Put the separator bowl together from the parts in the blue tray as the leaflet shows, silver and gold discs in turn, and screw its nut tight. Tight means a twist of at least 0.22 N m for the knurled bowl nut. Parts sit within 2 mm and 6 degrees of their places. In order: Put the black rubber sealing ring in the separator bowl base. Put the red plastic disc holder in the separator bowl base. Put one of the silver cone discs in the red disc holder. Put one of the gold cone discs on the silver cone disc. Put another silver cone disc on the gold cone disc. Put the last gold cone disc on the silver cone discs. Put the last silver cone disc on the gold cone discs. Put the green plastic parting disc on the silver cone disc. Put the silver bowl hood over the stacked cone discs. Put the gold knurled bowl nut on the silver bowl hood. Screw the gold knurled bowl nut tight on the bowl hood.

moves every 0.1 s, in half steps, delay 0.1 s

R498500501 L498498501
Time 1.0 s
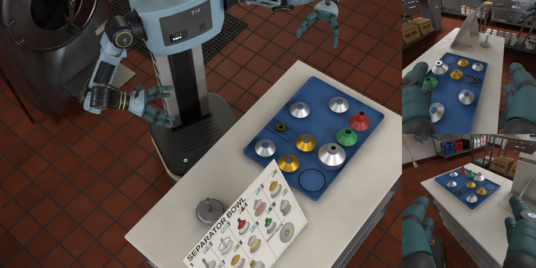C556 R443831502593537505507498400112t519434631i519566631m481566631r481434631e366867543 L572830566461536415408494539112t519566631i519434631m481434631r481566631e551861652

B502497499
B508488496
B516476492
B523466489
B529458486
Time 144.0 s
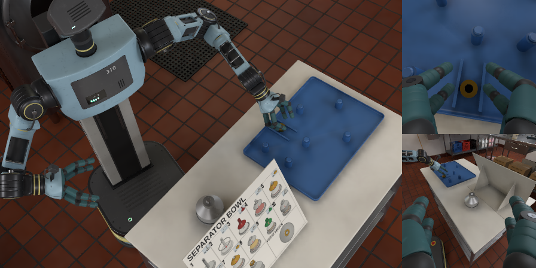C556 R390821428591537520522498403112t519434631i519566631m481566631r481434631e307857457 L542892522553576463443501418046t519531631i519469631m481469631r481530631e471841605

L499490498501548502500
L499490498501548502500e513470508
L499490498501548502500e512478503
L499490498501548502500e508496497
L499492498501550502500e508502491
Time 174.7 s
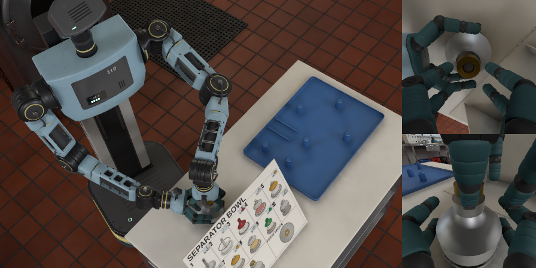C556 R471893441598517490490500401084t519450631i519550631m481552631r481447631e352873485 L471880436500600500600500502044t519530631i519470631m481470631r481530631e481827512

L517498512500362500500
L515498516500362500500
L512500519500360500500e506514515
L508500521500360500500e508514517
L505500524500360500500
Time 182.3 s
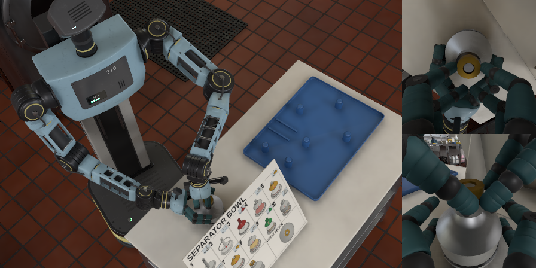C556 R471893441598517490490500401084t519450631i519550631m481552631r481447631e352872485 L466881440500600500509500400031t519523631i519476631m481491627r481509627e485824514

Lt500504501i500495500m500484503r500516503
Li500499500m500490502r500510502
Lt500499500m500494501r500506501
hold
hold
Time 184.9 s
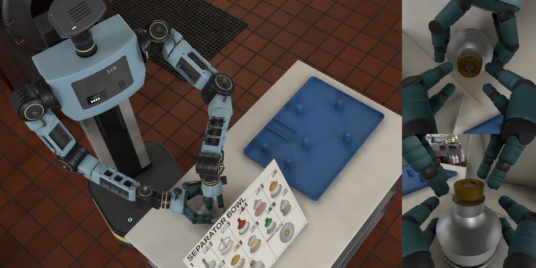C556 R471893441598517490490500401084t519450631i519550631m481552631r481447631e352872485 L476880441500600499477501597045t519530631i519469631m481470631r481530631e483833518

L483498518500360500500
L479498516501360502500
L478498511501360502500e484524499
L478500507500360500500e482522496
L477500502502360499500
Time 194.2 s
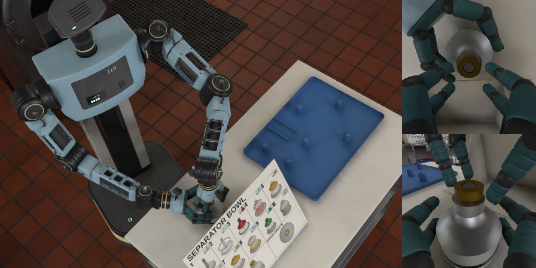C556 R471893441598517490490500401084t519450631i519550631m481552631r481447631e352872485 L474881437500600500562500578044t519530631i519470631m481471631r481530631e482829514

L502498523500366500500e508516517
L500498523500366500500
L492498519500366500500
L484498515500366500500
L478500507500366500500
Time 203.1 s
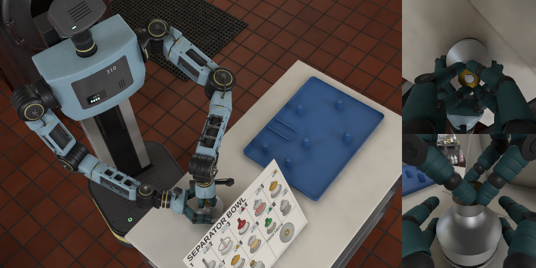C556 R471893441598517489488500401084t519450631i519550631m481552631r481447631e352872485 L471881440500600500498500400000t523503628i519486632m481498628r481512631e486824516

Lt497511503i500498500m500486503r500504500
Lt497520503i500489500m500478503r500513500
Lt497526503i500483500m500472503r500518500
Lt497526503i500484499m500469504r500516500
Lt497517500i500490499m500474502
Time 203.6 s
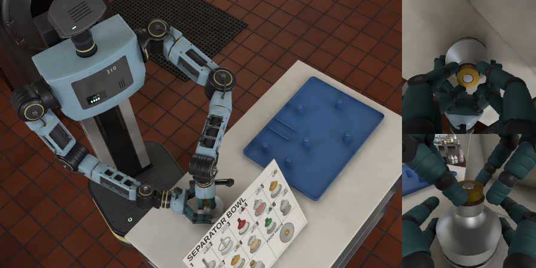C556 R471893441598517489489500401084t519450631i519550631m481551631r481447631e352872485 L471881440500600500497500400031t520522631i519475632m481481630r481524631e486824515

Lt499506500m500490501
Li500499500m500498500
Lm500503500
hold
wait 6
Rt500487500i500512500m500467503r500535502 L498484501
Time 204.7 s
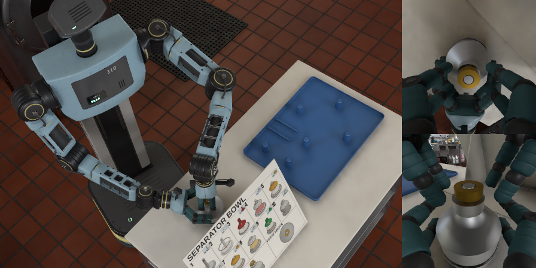C556 R471893441598517490490500401084t519450631i519550631m481551631r481447631e352872485 L471881440500600500497500400046t519532631i519469631m481469631r481531631e486824516

Rt500487501i500516500m500473507r500529506 L497470502
Rt500487500m500477507r500526507 L496456505
Rm500479506r500523506 L496450511e510476503
Rm500481504r500521504 L494448519e514474509
Rm500483503r500518503 L493446528
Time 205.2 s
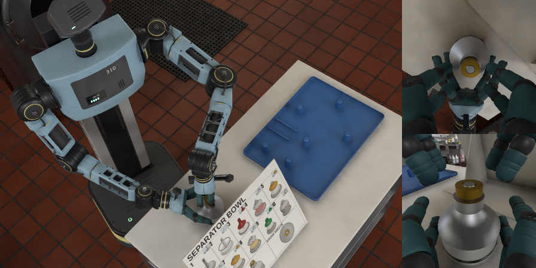C556 R471893441598517490490500401112t519435631i519566631m481554636r481446636e351872485 L470874441500600500497500400046t519531631i519469631m481469631r481531631e487822516

Rm500485503r500515503 L488446541
Rm500488502r500513502 L486448551
Rm500490501r500511502 L484450559
Rm500492501r500508501 L484452562
Rm500495500r500506500 L485460556
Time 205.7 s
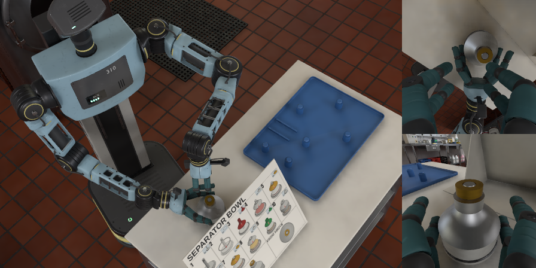C556 R471893441598517490490500401112t519434631i519566631m481555636r481446636e351872485 L468864450500600499497499400046t519531631i519469631m481469631r481531631e492818522

R498498501m500497500r500503500 L486468545
R484498502m500499499r500501499 L490480527
R465498504m500501499r500499499
R446498505m500503499r500497499
R433496508m500507498r500492498
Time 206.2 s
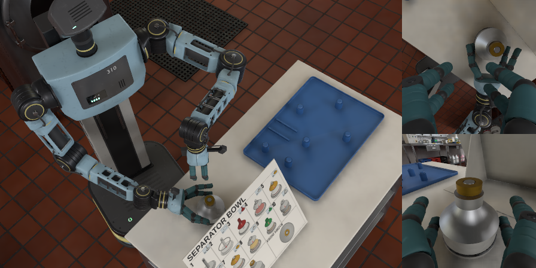C556 R468893441598517490490500401112t519434631i519566631m481555634r481446635e350873485 L467859457500600500497500400046t519531631i519469631m481469631r481531631e495816527

R424490509m500509497r500490497 L497498502
R420484510m500508497r500491497
R416474511e428506524
R417466510m500503499
R429468508
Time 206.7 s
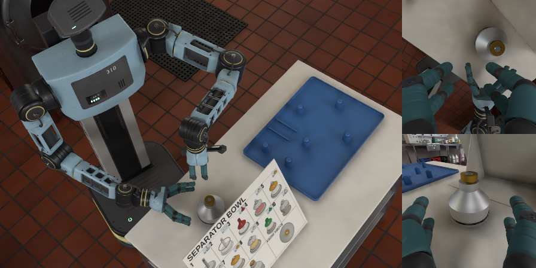C556 R452891442598518490489500401112t519434631i519566631m481565631r481435632e336875489 L466859457500600500497500400046t519531631i519469631m481469631r481531631e495816527

R448474507
R469484506
hold
hold
R498496501
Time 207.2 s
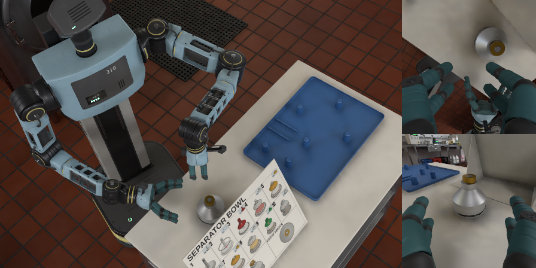C556 R444887443598517490490500401112t519434631i519566631m481566631r481434631e327874492 L466859457500600500497500400046t519531631i519469631m481469631r481531631e495817527

hold
hold
hold
hold
hold
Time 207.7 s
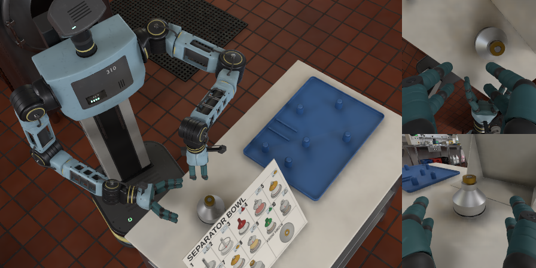C556 R444886443598517490490500401112t519434631i519566631m481566631r481434631e326874492 L466859457500600500497500400046t519531631i519469631m481469631r481531631e495817527

R498500501
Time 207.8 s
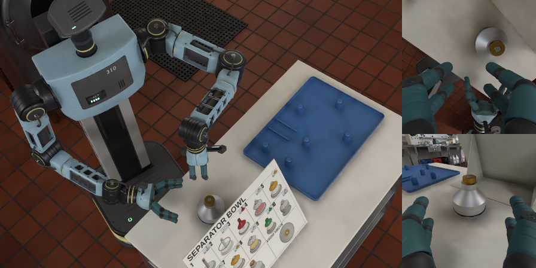C556 R444886443598517490490500401112t519434631i519566631m481566631r481434631e326874492 L466859457500600500497500400046t519531631i519469631m481469631r481531631e495817527

done
